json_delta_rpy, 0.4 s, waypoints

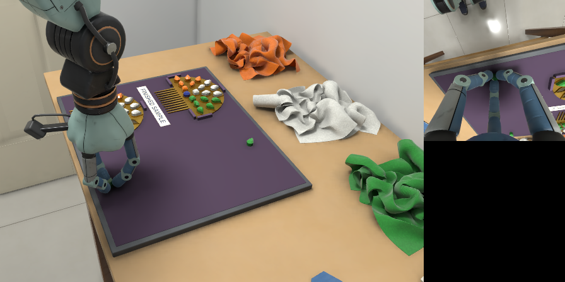R 366 138 828, 0 0 -100, 69 73 0, 9, tips 0 -12 147, 11 6 147, -11 6 147. Base. Camera 278 -388 1335, 36 69 -63, 90 -43 3

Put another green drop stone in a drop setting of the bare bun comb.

{"arm": {"position": {"x": 0.0, "y": -0.1, "z": 2.9}, "grip": 0.00, "thumb": {"thumb_x": 0.0, "thumb_y": 2.6, "thumb_z": -1.3}, "index": {"index_x": -3.4, "index_y": -1.8, "index_z": -1.7}, "middle": {"middle_x": 3.7, "middle_y": -1.8, "middle_z": -1.5}}}
